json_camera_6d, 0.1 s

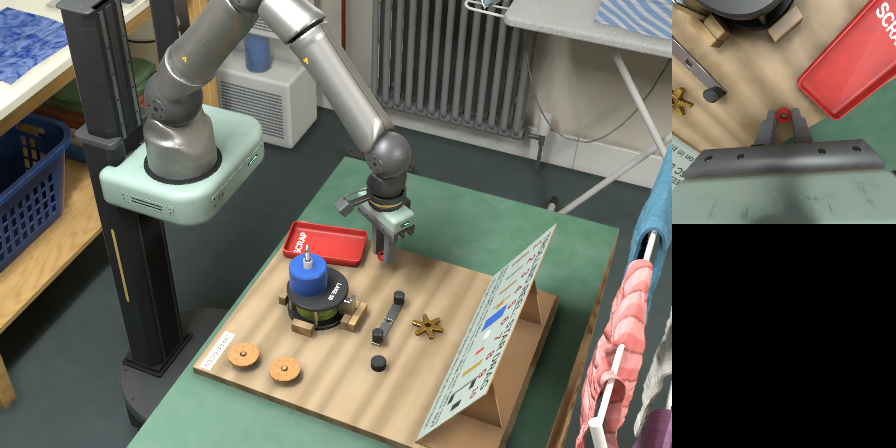R 88 52 1682, 0 76 65, -57 -54 63, 22. Camera 1190, -1 -76 -65
{"arm": {"position": [0.088, 0.052, 1.682], "rotation": [-0.824, 0.371, -0.428, -0.566, -0.535, 0.627], "gripper": 0.022}}

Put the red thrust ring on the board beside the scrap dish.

{"arm": {"position": [0.090, 0.054, 1.685], "rotation": [-0.825, 0.372, -0.426, -0.566, -0.534, 0.628], "gripper": 0.019}}
